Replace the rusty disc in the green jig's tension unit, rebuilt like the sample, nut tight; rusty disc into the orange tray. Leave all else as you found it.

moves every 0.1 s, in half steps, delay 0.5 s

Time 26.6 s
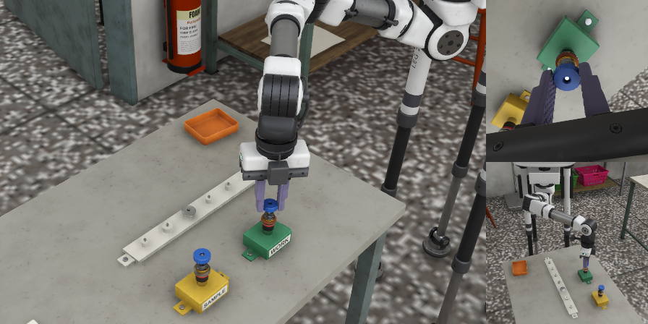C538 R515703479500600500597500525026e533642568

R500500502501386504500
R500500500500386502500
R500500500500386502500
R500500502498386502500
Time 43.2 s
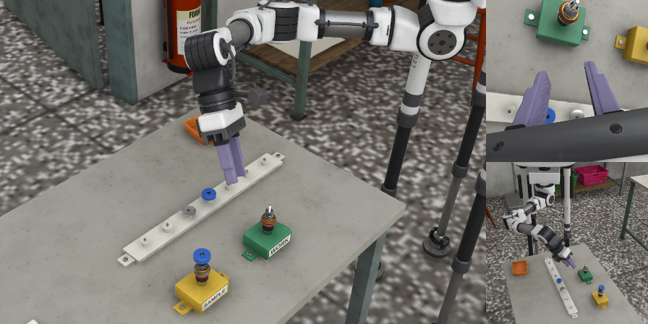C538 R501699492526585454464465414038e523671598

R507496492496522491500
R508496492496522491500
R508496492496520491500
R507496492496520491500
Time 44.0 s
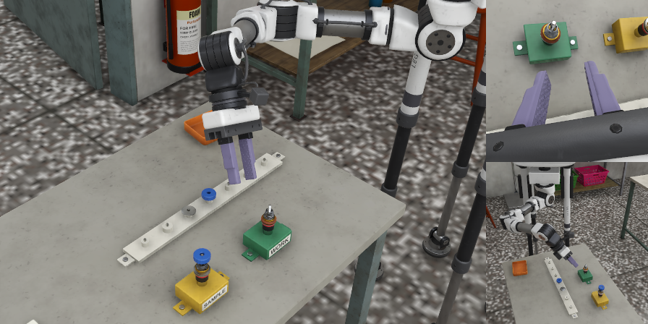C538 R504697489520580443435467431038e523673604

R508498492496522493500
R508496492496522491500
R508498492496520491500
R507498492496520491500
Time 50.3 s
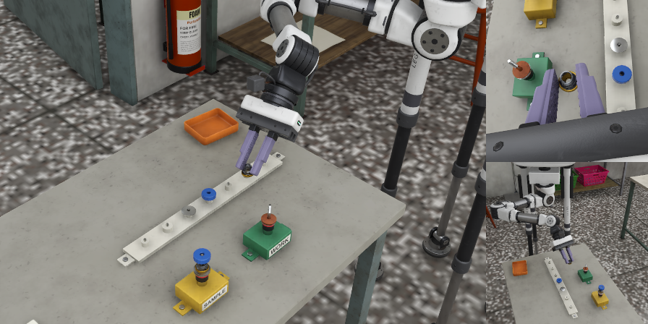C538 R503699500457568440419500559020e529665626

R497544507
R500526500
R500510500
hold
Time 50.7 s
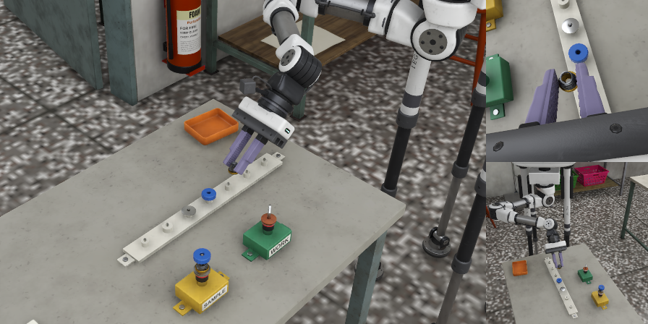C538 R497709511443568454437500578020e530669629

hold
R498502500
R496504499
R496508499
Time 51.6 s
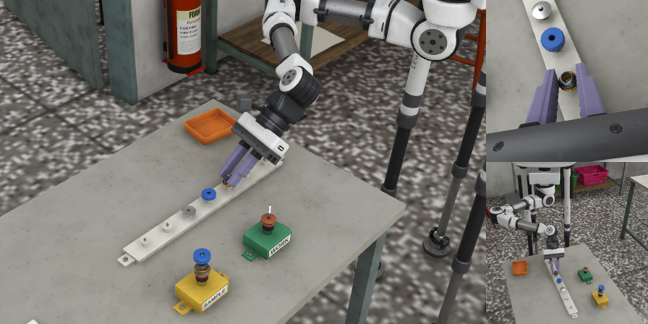C538 R496717513440568458442500582020e529673628

R498508498500500500518
hold
hold
hold
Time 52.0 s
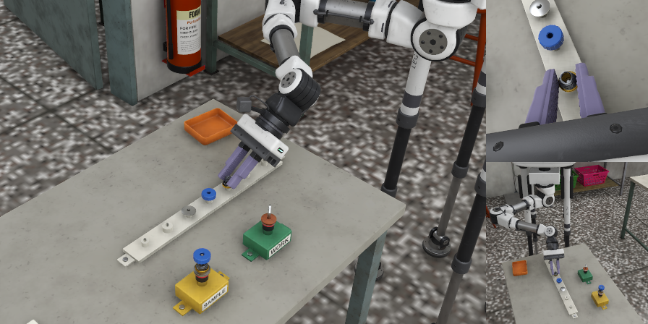C538 R496718513440568457442500582020e529674628

hold
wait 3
R500492500
R502480500
R502466500
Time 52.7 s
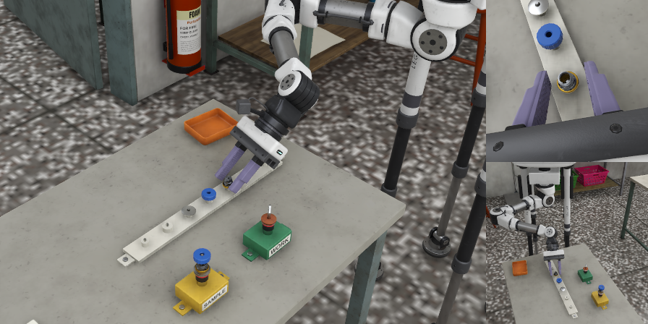C538 R496719513440568458442500582038e529675628

R500454500
R506444490500492500500e501460496
R515440474502478500500
R522446460500470500500
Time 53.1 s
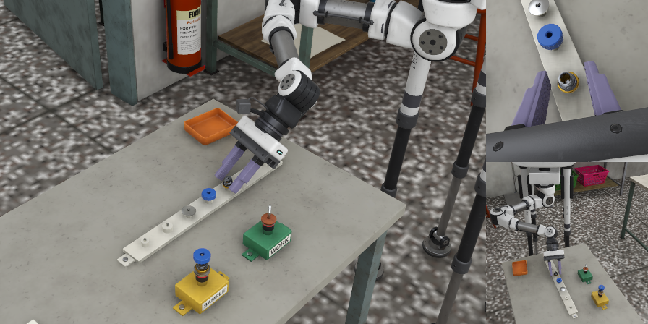C538 R496718513440568458442500582038e529674628

R525456454500468500500
R524466452500470500500
R527472453500472500500
R527478453500472500500
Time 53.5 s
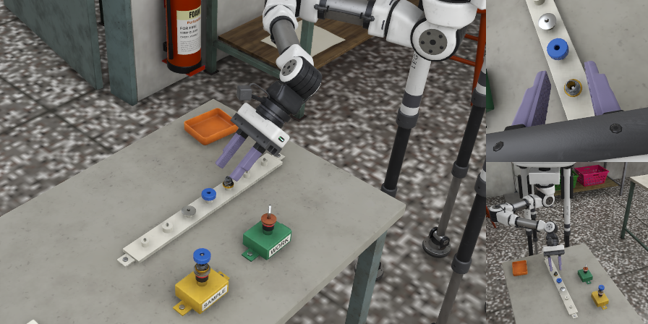C538 R497708512442568455439500579038e530666628

R526482451500472500500
R526486449498472500500
R528490449498472500500
R530494448500472500500
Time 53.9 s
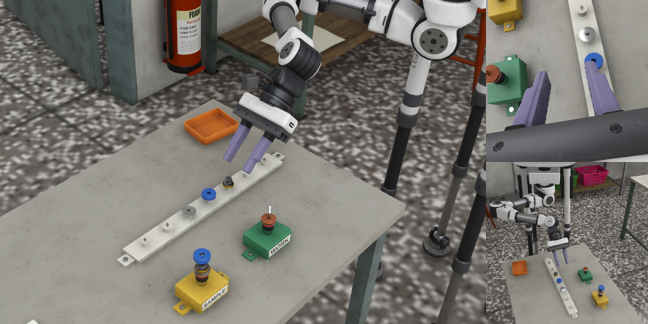C538 R501700504452568445425500566038e529663626

R531498444500472500500
R531508444500472500500
R526522449500476500500
R519534465500484500500
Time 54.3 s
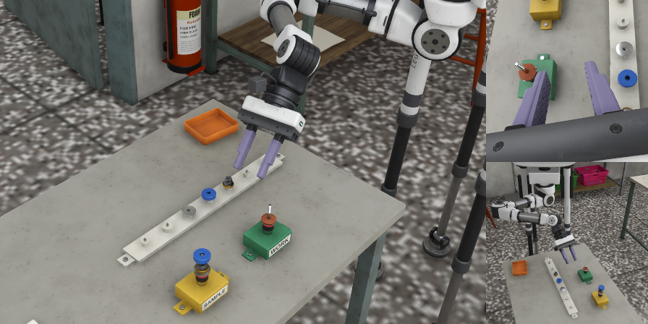C538 R507696492465568435412500547038e527663619

R509542484500492500500
R502542498
R498534500
R500526500
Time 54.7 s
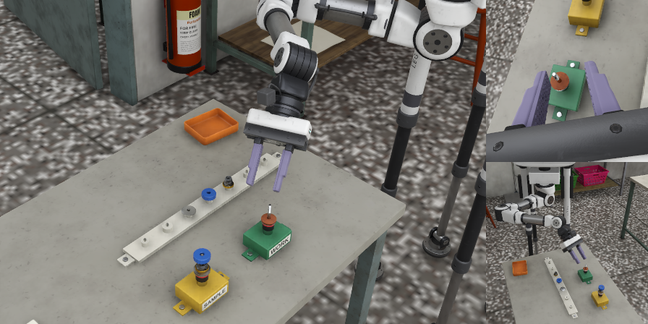C538 R513697480479568430404500529038e525665610

R500516500
R500510500
hold
R500502500
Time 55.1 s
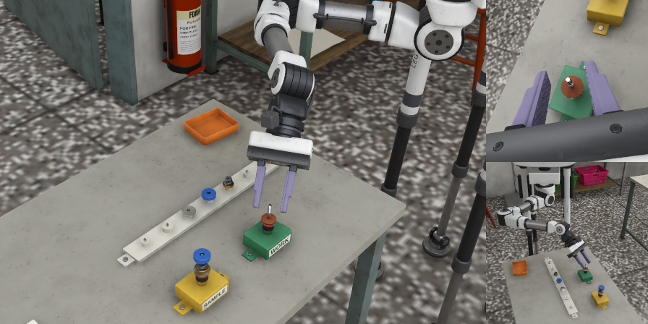C538 R515704477483568429403500523038e524669609

hold
hold
R500500500500500500492
hold
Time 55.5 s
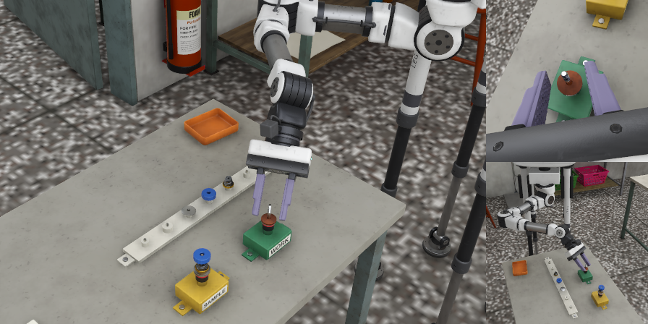C538 R515708477483568429403500523038e524672609

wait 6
R500500500500500500492
hold
R500500500500500500492
hold
R500500500500500500492
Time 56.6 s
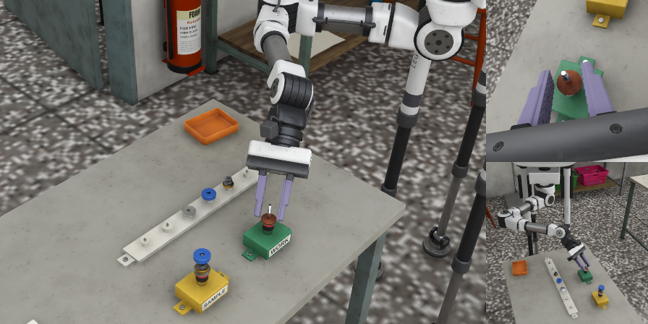C538 R515708477483568429403500523030e524672609

hold
hold
R500488500
R500474500
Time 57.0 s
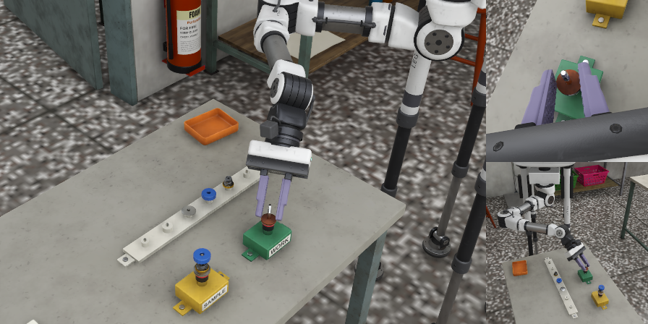C538 R515708477483568429403500523025e524672609

R500462500e500476502
R500462500e502470498
R500476500e502480498
R502492500
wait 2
R500482500
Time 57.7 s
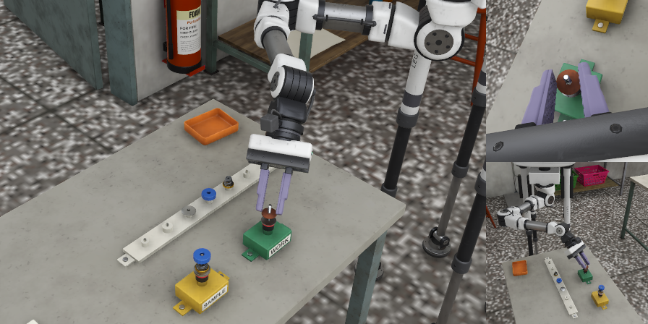C538 R515702477483568429403500523025e524667609

R497466507500502500500
R486462540500512500500
R474468577500522500500
R468478597500530500500
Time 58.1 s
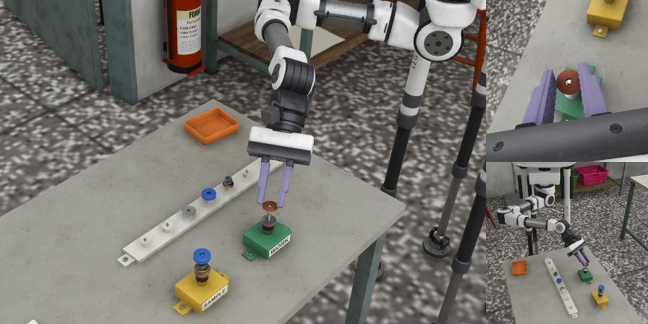C538 R515700477483568429403500523025e524666609

R467488601500532500500
R467496600500534500500
R465500600500534500500
R467504600502536500500
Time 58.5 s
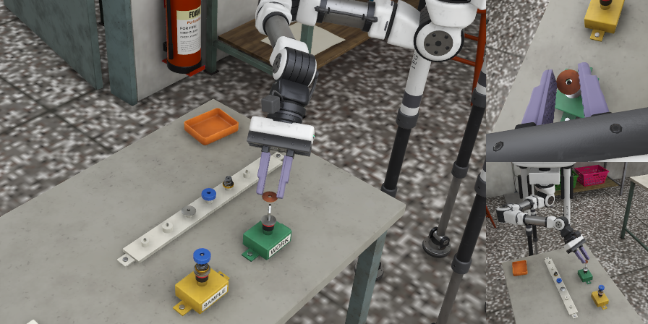C538 R513694482479568430404500529025e526662616

R468506597502536500500
R470510595500538500500
R467512593500538500500
R467516593500538500500
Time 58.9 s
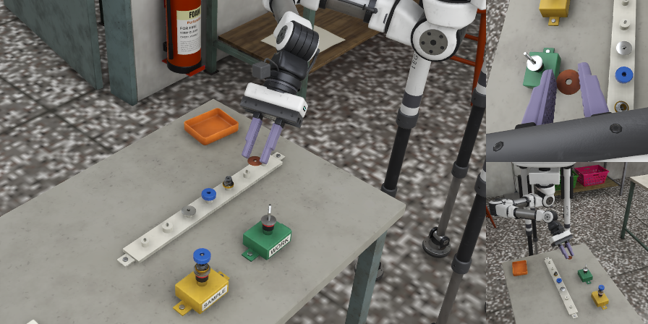C538 R506692504463568436414500550025e532660633

R468518595500536500500e535502548
R468522597500536500500e537502547
R468526597502536498500
R470534595502534500500
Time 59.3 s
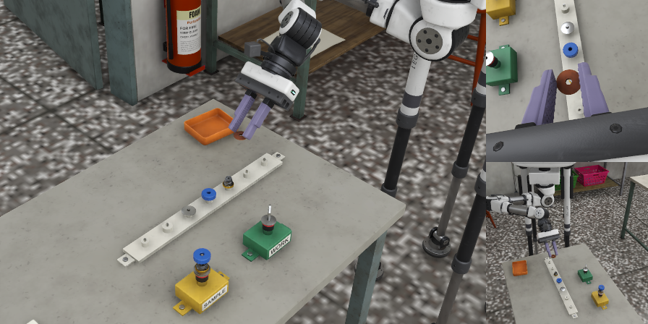C538 R500693524447568449430500572025e539660645

R469540593500534500500
R471548584500532500500
R477554571500528500500
R487550542500516500500e513522513
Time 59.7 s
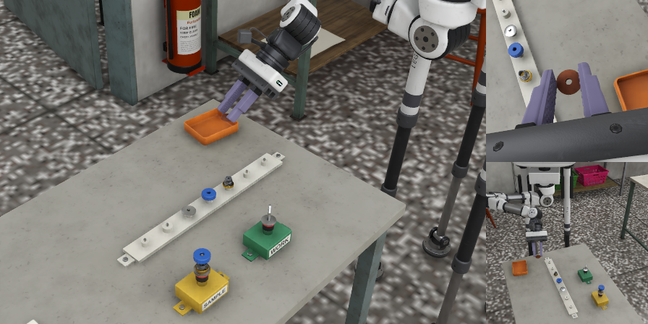C538 R494697544436568464451500587025e547661655

R495542515500506500500
R500524500
hold
hold
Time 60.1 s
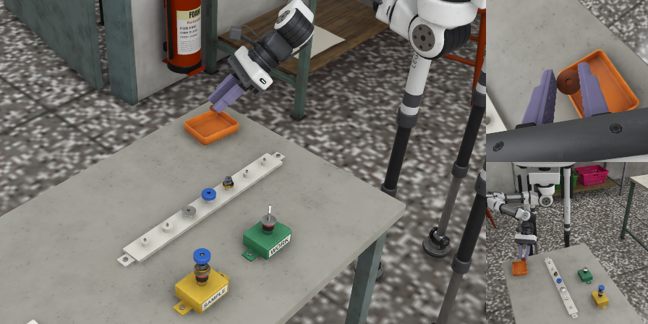C538 R488704561430568478471500596025e552665661

hold
R496510499
R492522500
R492534500
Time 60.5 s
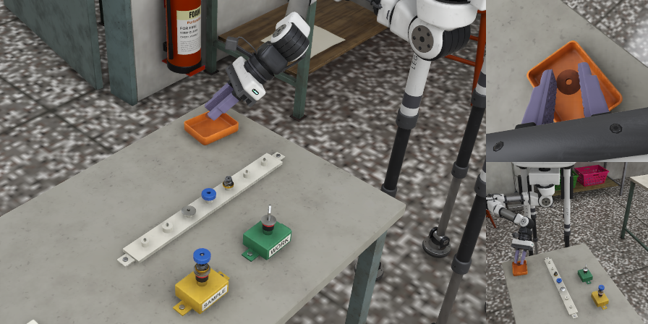C538 R487713566429568483478500597025e554670663

R496538501
R500532500
R500522500
hold
hold
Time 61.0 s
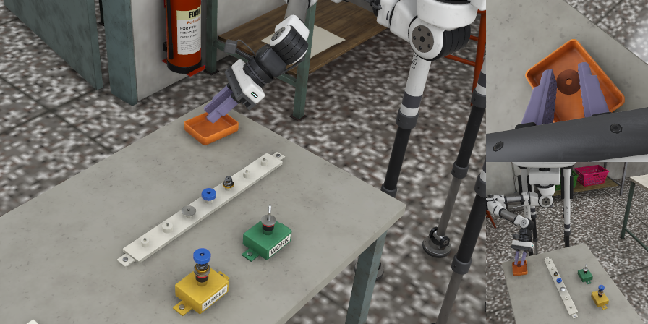C538 R486716566429568484478500597025e553672662

R500504500502500500510
R500504500502500500507
hold
R500504500500500498500
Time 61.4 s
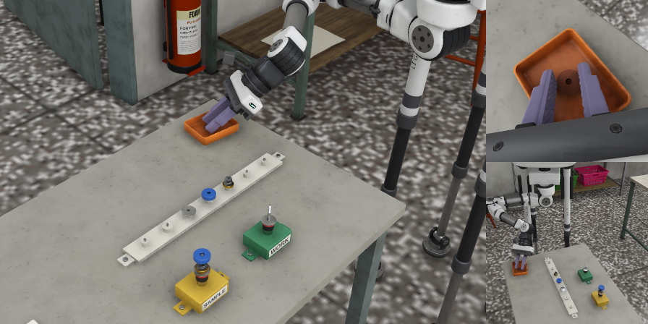C538 R486721566428568483478500597025e553676662

hold
hold
R498500500500500500506
R500488500
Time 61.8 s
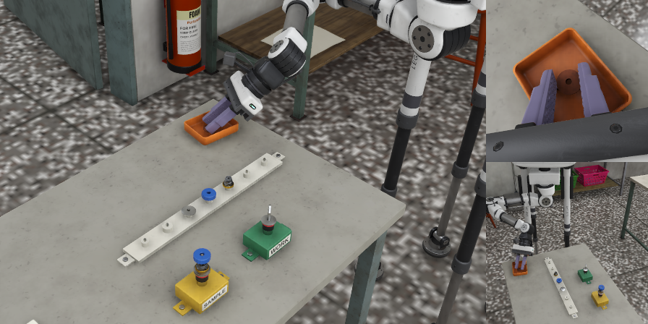C538 R486722566428568484478500597031e553676662

R500474500
R500456500
R500450492e495460495
R496456454500494500500
R491468412500488500500
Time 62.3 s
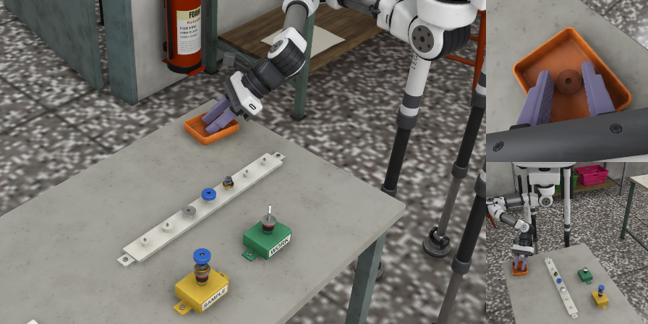C538 R486722566428568483478500597032e553676662

R490480398502484498500
R492484406500484500500
R491488412500484500500
R491492412500484500500
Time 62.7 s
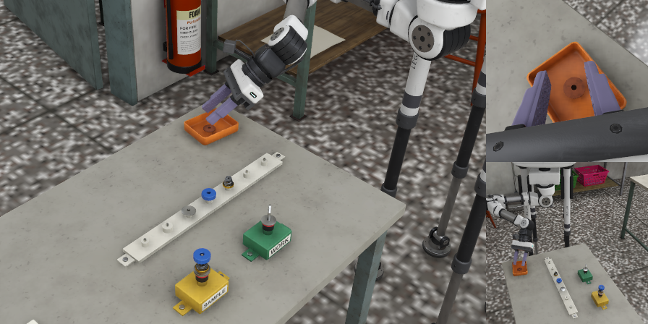C538 R485713565428568483477500597038e553671662

R491496412500484500500
R493498411500484500500e466494438
R491500412500484500500
R491502414500484500500
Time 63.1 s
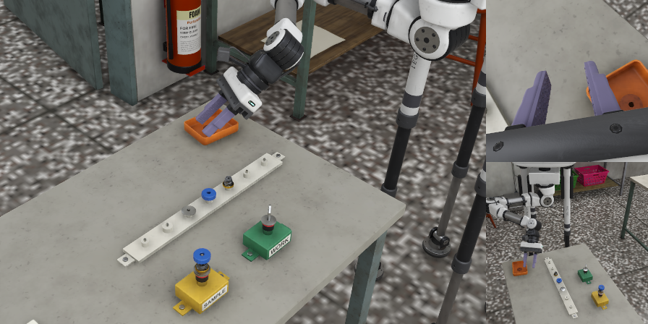C538 R483708542432568475465500594038e539667646

R491506414498484500500
R491508414498486500500
R491512414500486500500
R492516418500486500500
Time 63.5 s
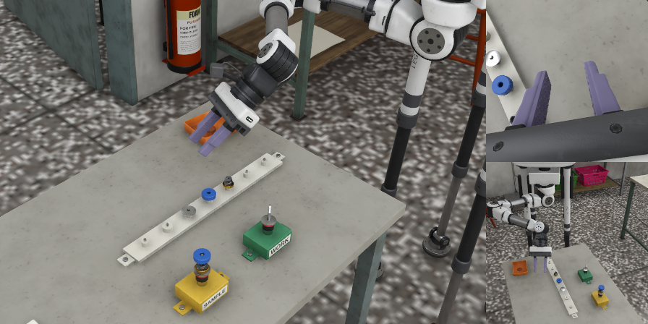C538 R481708526435569469456499590038e533667636

R494522426500488500500
R495526440500492500500
R496528464
R497526488498498500500
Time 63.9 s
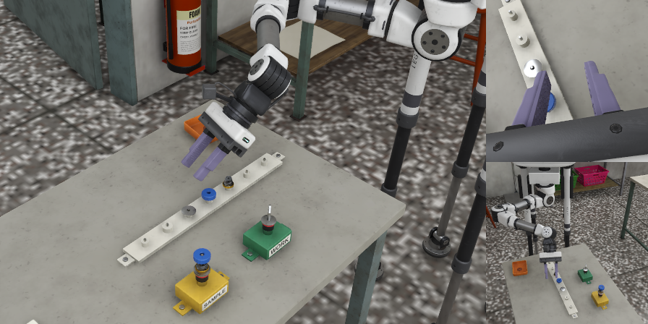C538 R479710506439569461446500584038e526668618

R500516500
hold
R500500500
hold
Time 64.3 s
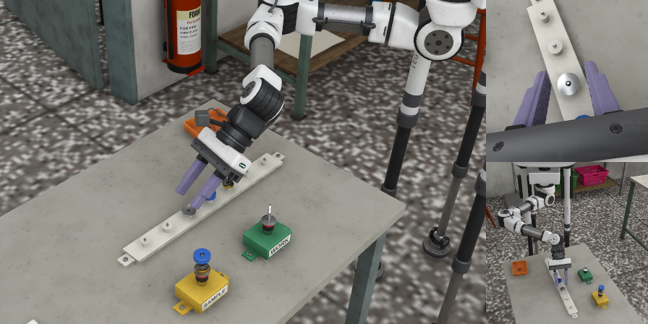C538 R477715493442569457440499580038e524672608

hold
hold
R500506502e498496502
R499510504
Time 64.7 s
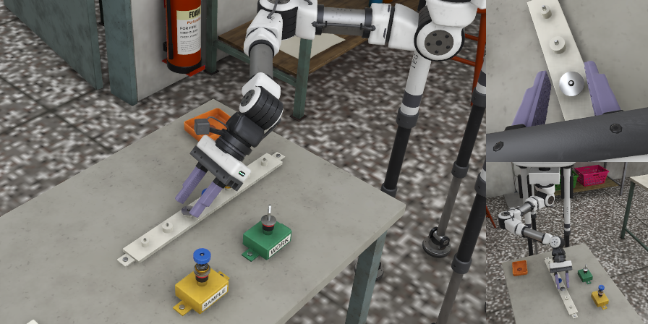C538 R477717493442569457440500580038e524673608

R499510504
R500506502500500500492
R500502500500498500500
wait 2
R500500500500500500492
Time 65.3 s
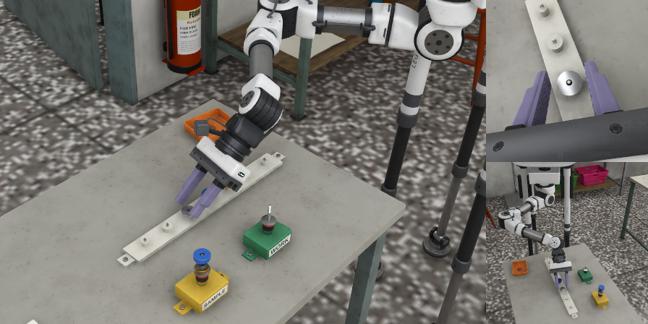C538 R477719494442569457440500580038e524673608

hold
R500500500500500500492
hold
R500500500500500500492
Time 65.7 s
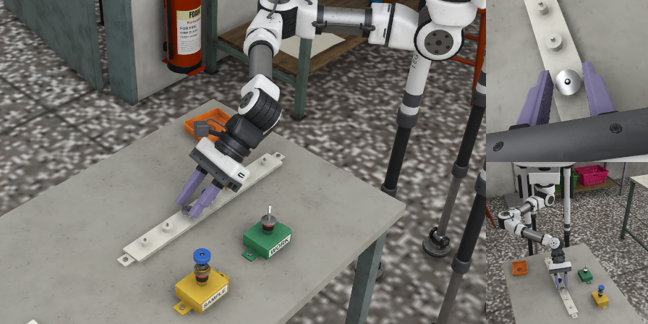C538 R477719494442569456439500580030e524673609

hold
hold
R502480500
R503460497500496500500
